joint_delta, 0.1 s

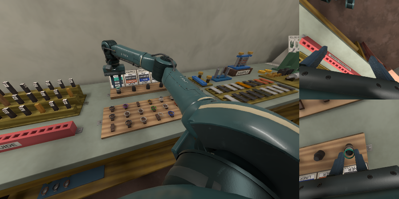R joints 98 35 -86 49 -91 101 -135, 603 -338 53, 0 0 -100, 51 86 0, 27. L joints 142 37 -117 91 130 -98 47, 427 196 207, 0 0 -100, 0 100 0, 110. Torso joints 333. Base. Head -48 35. Camera 89 -65 332, 55 -60 -57, -74 -67 0

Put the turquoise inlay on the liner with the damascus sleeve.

R499503500505500498502497 B500500500
